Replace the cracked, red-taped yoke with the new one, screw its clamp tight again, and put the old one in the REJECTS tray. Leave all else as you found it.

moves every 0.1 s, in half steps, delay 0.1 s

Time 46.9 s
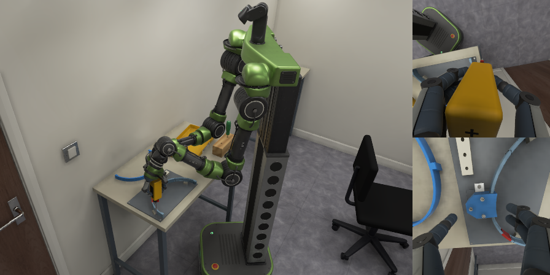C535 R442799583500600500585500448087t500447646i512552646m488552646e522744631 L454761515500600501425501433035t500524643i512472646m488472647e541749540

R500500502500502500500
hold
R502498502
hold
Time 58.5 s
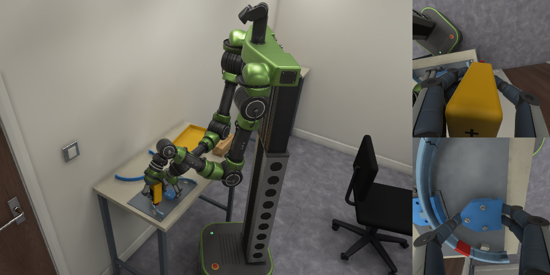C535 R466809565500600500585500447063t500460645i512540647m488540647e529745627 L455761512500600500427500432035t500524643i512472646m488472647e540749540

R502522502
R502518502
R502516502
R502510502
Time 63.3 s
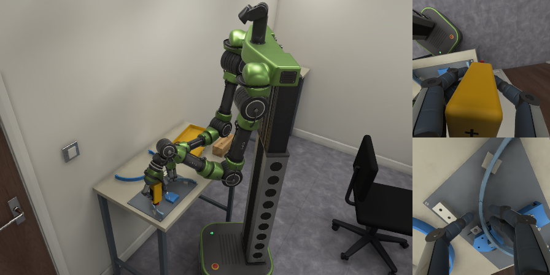C535 R463808594500600500544500410027t500478645i512522646m488522646e532748639 L455761512500600500427500432035t500524643i512472646m488472647e540749540

R502520502t500507499i500494499m500494499
R500516502t500510497i500491498m500491498
Rt500499500i500500501m500500501
R500504502t500503500i500497500m500497500
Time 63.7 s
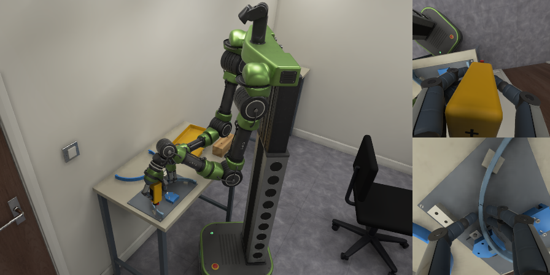C535 R463811594500600500544500410012t500486643i512515645m488515645e532748639 L455761512500600500427500432035t500524643i512472646m488472647e540749540

Rt500495503i500503502m500503502
Rt500497502
hold
hold
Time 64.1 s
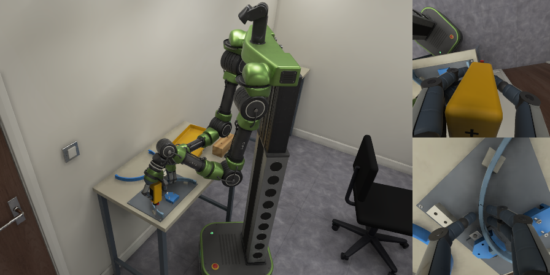C535 R463812594500600500544500410018t500482645i512517647m488517647e532748639 L455761512500600500427500432035t500524643i512472646m488472647e540749540

Ri500501500
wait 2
Rt500505500i500495500m500495500
hold
Rt500505500i500495500m500494500
Rt500505500i500494500m500494500
Rt500505500i500494500m500494500
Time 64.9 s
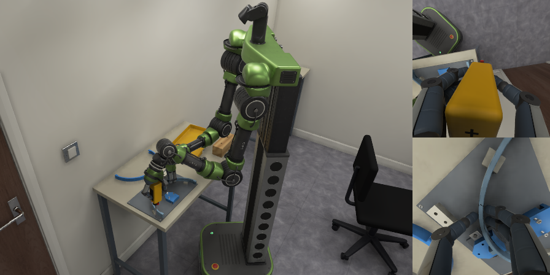C535 R463812594500600500544500410010t500486646i512514647m488513647e532748639 L455761512500600500427500432035t500524643i512472646m488472647e540749540

Rt500505500i500494500m500497500
Rt500501499i500499499m500498499
Rt500515492i500488494m500487494
R502500502t500529482i500477487m500476487 Lt500464481i500535486
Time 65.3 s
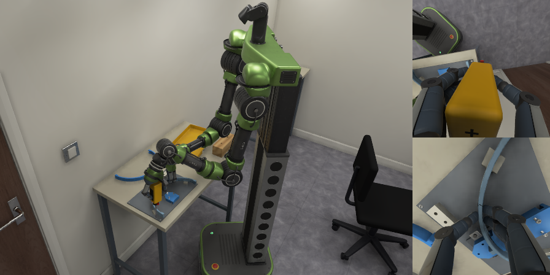C535 R463812594500600500544500410004t500489646i512510647m488510647e532748639 L455761512500600500427500432035t500524643i512472646m488472647e540749540

Rt500537472i500469481m500468480
R502492502t500536474
R502480502t500535474m500469481
R502460502t500534475
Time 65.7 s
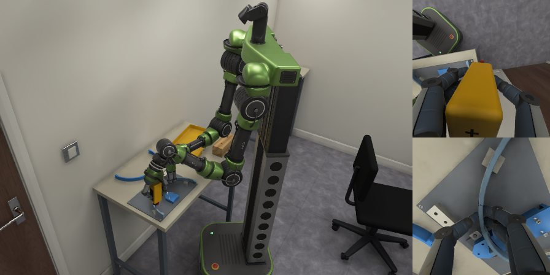C535 R463811594500600500544500410000t500492644i512509646m488509646e532748639 L455761512500600500427500432035t500524643i512472646m488472647e540749540

R502440502
R503418503
R502396510
R505396534498500498500
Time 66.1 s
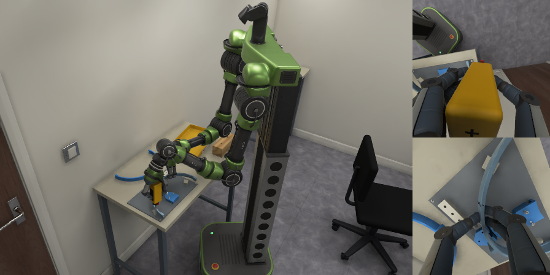C535 R463800594500600500544500410000t500493643i512509646m488509647e532748639 L455761512500600500427500432035t500524643i512472646m488472647e540749540

R508422572497500497500t500532478i500468481m500467480
R511456606497498495500
R514482628497498495500
R515494634497498495500
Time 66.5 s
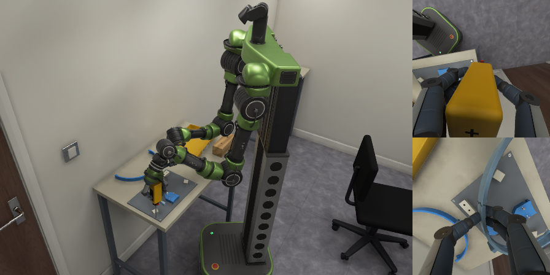C535 R464788606502600498544498410000t500493643i512509647m488510647e535749644 L455761512500600500427500432035t500524643i512472646m488472647e540749540

R515500636497498497500
R515500634497498497500
R517502633497496497500
R517502633
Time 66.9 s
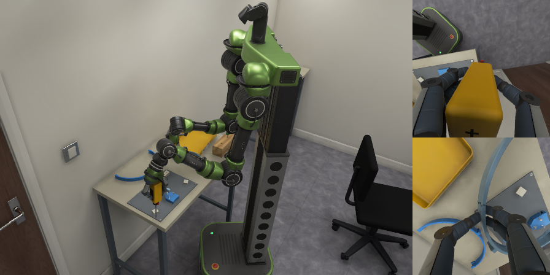C535 R467788629505600496545494411000t500493643i512509647m488510647e546750653 L455760512500600500427500432035t500524643i512472646m488472647e540749540

R519502633499496496500t500531479i500468480m500466479
R519500633
R521500633500498498500
R523502632500498500500
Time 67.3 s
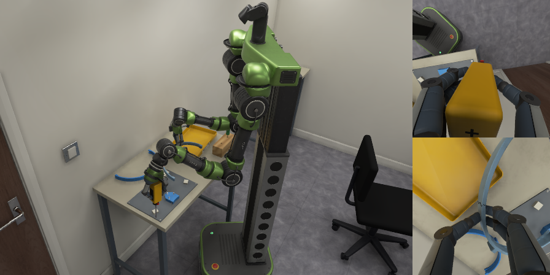C535 R470788652507600495547492412000t500493643i512509647m488510647e556749655 L455760512500600500427500432035t500524643i512472646m488472647e540749540

R527502631500496500500
R529502631502496502500
R533502632503496503500
R535504632505496505500
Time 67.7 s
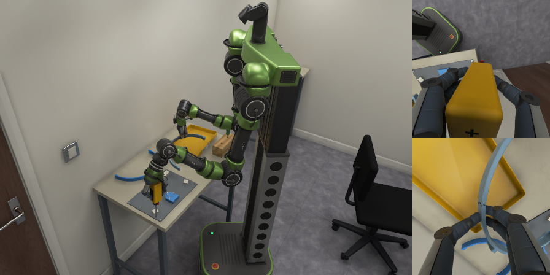C535 R474789675508600494549491413000t500493643i512509647m488510647e562748651 L455760512500600500427500432035t500524643i512472646m488472647e540749540

R538504629506494507500t500531480i500467479m500466478
R538504629506494507500
R540504628506494509500
R539504621506496509500
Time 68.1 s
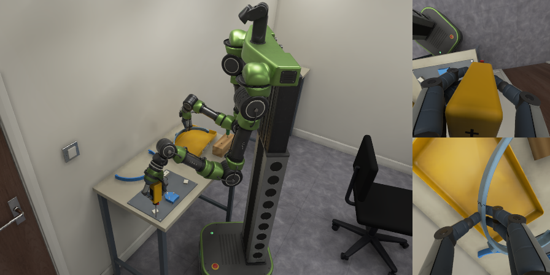C535 R481789697504600497552495415000t500493643i512509647m488510647e563748645 L455760512500600500427500432035t500524643i512472646m488472647e540749540

R533504603506496507500
R525502576505496505500
R516500546503498503500
R509500523
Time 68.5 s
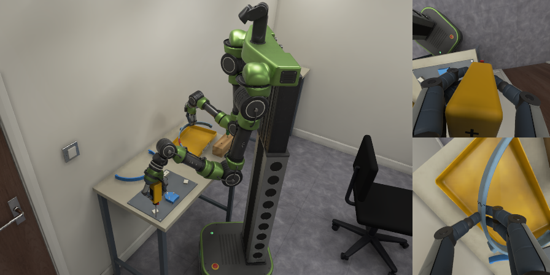C535 R486790714500600499554499416000t500493643i512509647m488510647e559748642 L455760512500600500427500432035t500524643i512472646m488472647e540749540

hold
Rt500530481
hold
hold
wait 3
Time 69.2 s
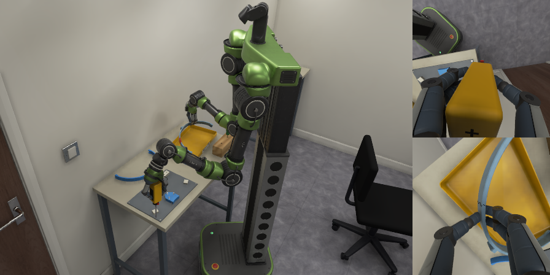C535 R487790716500600500554500416000t500493643i512509647m488510647e558748642 L455760512500600500427500432035t500524643i512472646m488472647e540749540

R502500498
hold
hold
R502498500i500466478m500465477
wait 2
R503526505500498500500
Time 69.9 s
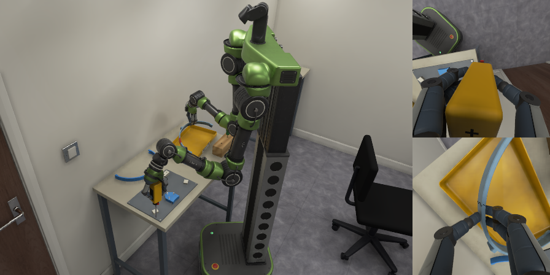C535 R487790715500600500554500416000t500493643i512509646m488509647e558748642 L455760512500600500427500432035t500524643i512472646m488472647e540749540

R502554510
R502580510t500529482
R501586506
R502588502
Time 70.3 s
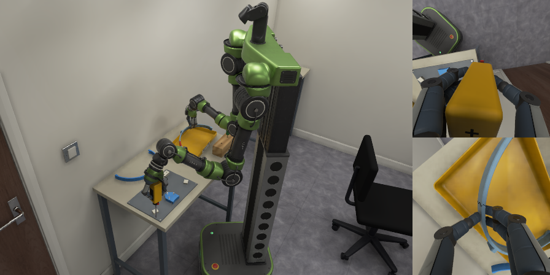C535 R487800717500600500555500416000t500492643i512509646m488509647e558748642 L455760512500600500427500432035t500524643i512472646m488472647e540749540

R502582500
R502566500
R502546500
R502524500t500532480i500468478m500467478
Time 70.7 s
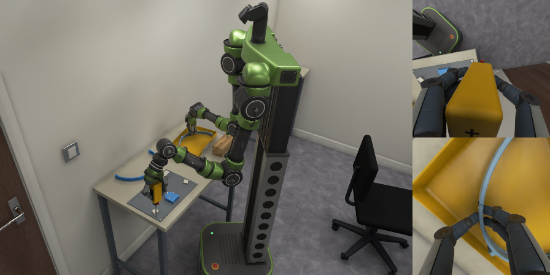C535 R487813717500600499555499416000t500491644i512508646m488508646e558749642 L455760512500600500427500432035t500524643i512472646m488472647e540749540

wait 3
R502500500t500518491i500483491m500482491
Rt500501500i500499500m500499500
Rt500499500i500501500m500501500
Rt500498500i500502500m500503500
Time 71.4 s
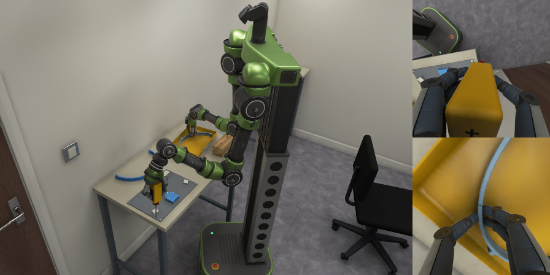C535 R486815717500600500555500416002t500490645i512508646m488508646e557749642 L455760512500600500427500432035t500524643i512472646m488472647e540749540

Rt500497499i500503499m500503499
Rt500494500i500506500m500507500
Rt500494500i500507500
Rt500496501i500505501
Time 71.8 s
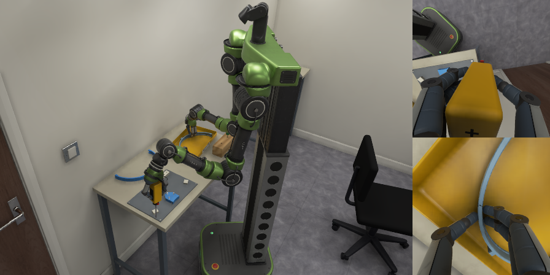C535 R487816716500600500555500416009t500486645i512512646m488512646e557749642 L455760512500600500427500432035t500524643i512472646m488472647e540749540

hold
hold
hold
hold
R502466500t500494500i500506500m500506500
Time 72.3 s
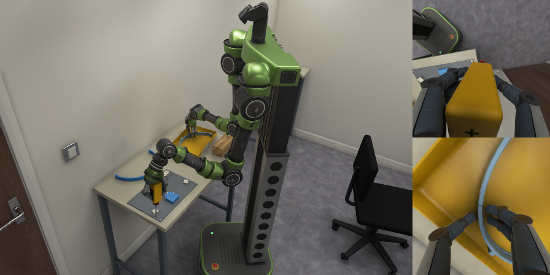C535 R487816716500600500555500416018t500482646i512517647m488517647e557749642 L455760512500600500427500432035t500524643i512472646m488472647e540749540

R502432498
R495402487499510504500
R485398470497524507500
R473428444494546511500
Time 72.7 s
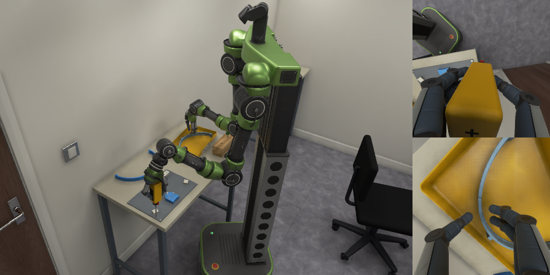C535 R486804715499600500552500415029t500476646i512522647m488522647e558748641 L455760512500600500427500432035t500524643i512472646m488472647e540749540

R461466425491564516500
R454496412488574519500
R450504411486578519500
R449506409484578520500
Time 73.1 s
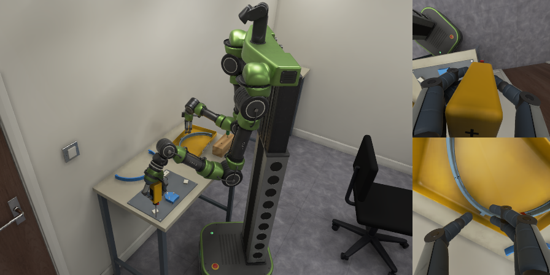C535 R479798702489599497518499402030t500476646i512523647m488523647e562748643 L455760512500600500427500432035t500524643i512472646m488472647e540749540

R449508409482578518500
R449508407479578517500
R449510407475578516500
R446508405475576516500
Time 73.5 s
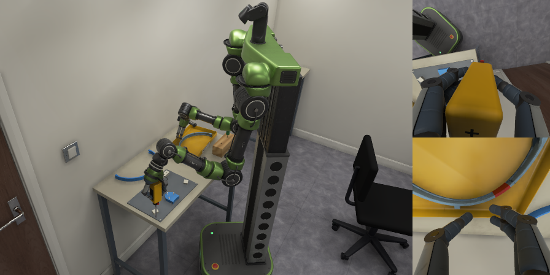C535 R469799686476597495473488404030t500476646i512523647m488523647e561749648 L455760512500600500427500432035t500524643i512472646m488472647e540749540

R446510403472576514500
R446512401470574513500
R446514401468574511500
R445514399466574512500
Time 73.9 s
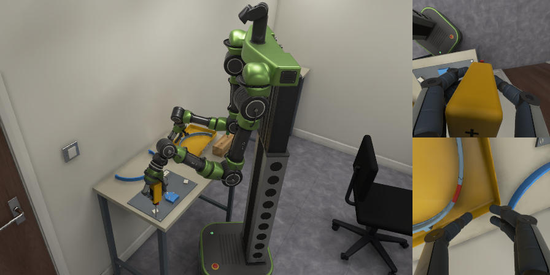C535 R459801670465594494436471429030t500476646i512523647m488523647e554750652 L455760512500600500427500432035t500524643i512472646m488472647e540749540

R443514398465574510500
R442512396464574506500
R440510396464574502500
R440506396463574498500
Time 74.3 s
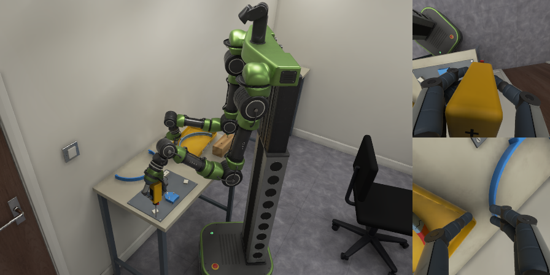C535 R449804652457590494415458469030t500476646i512523647m488523647e545750653 L455760512500600500427500432035t500524643i512472646m488472647e540749540

R440502396463574492500
R441496398466574485500
R441490400469574478500
R442486402472574473500
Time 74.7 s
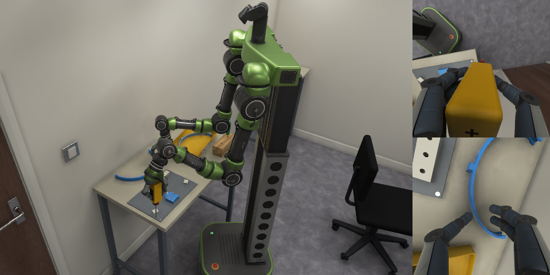C535 R437804633461592496410463523030t500476646i512523647m488523647e529748651 L455760512500600500427500432035t500524643i512472646m488472647e540749540

R442482404475572471500
R443480408480572465500
R443478410484572465500
R446476412490572463500
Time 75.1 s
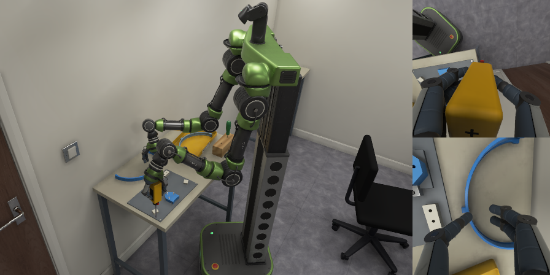C535 R428802618476597498421482558030t500476646i512523647m488523647e515745647 L455760512500600500427500432035t500524643i512472646m488472647e540749540

R449480415494570464500
R458494429496558470500
R470510447497544478500
R485514470499526488500
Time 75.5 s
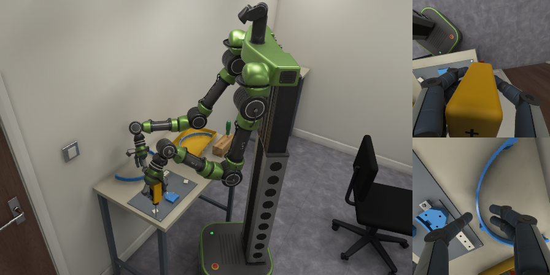C535 R419801603497600500449498586030t500476646i512523647m488523647e496734640 L454761512500600500427500432035t500524643i512472646m488472647e540749540

R493510485499514494500
hold
hold
hold
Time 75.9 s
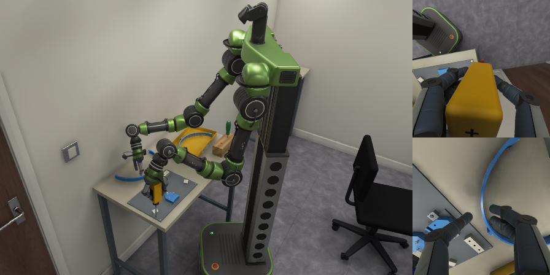C535 R418802601500600500455500589030t500476646i512523647m488523647e493732639 L455760512500600500427500432035t500524643i512472646m488472647e540749540

hold
hold
R503526503t500501500i500499500m500499500
R505552503t500511496i500491497m500491497
R505570503t500504500i500497500m500496500
